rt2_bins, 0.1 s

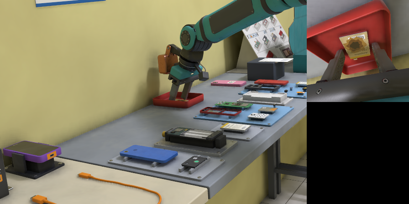R 828 -450 20, 39 -15 -91, 36 93 0, 54. Base. Camera 320 903 367, 39 -89 -24, -92 -39 -9

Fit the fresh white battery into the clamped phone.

0 126 130 136 128 128 128 124 128 128 128
